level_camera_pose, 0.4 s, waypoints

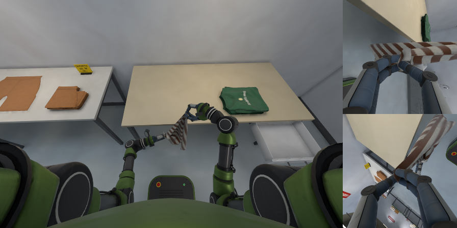R 96 583 374, -56 74 36, 32 60 -73, 0, tips 0 -9 144, 12 -1 144, -12 3 146. L -56 849 343, 75 47 46, 56 -82 -8, 0, tips 0 5 142, 12 -7 145, -12 -5 143. Base. Head 0 57. Camera 1714, 0 84 54, 100 0 0
R524646343444574536532560427000t500500500i500500500m500500500 L486712336575547546556418492000t500500500i500500500m500500500 B500500500 E500500

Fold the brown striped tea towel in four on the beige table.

R524646343444574537532560427000t500527483i500481488m500477486 L493716336575547546556418492000t500499500i500502499m500500501 E499500
